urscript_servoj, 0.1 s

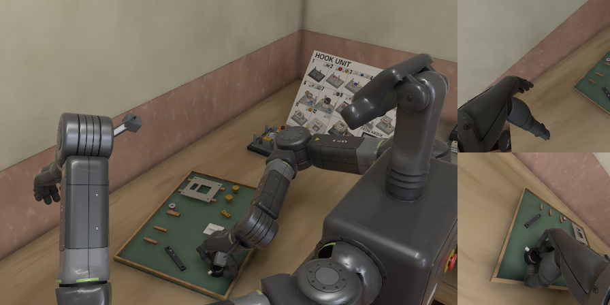R joints 79 3 -97 112 39 -100 108, 361 87 13, 0 0 -100, 100 0 0, 26, tips 16 19 106, 16 75 107, 6 44 74, -10 40 66, -22 39 60. L joints 88 57 -42 102 71 -105 33, 480 334 325, 0 0 -100, -100 0 0, 96, tips 15 12 123, 21 -106 124, 4 -106 125, -13 -107 122, -28 -104 102. Torso joints 289. Base. Camera -129 634 845, 53 -65 -55, -78 -63 -1
servoj([1.3707, 0.0520, -1.7004, 1.9518, 0.6793, -1.7492, 1.8817]) # right
rq_move(186) # right
set_thumb([0.016, 0.019, 0.106]) # right
set_index([0.016, 0.075, 0.107]) # right
set_middle([0.006, 0.044, 0.074]) # right
set_ring([-0.010, 0.040, 0.066]) # right
set_little([-0.022, 0.039, 0.060]) # right
servoj([1.5402, 0.9929, -0.7268, 1.7723, 1.2398, -1.8363, 0.5731]) # left
rq_move(0) # left
set_thumb([0.015, 0.012, 0.123]) # left
set_index([0.021, -0.106, 0.124]) # left
set_middle([0.004, -0.106, 0.125]) # left
set_ring([-0.013, -0.107, 0.122]) # left
set_little([-0.028, -0.104, 0.102]) # left
set_torso([0.289])
set_base([0.000, 0.000, 0.0000])

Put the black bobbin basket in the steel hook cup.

servoj([1.3707, 0.0527, -1.7007, 1.9528, 0.6788, -1.7491, 1.8813]) # right
rq_move(204) # right
set_thumb([0.016, 0.024, 0.106]) # right
set_index([0.016, 0.070, 0.107]) # right
set_little([-0.021, 0.039, 0.060]) # right
set_base([0.000, 0.000, 0.0005])
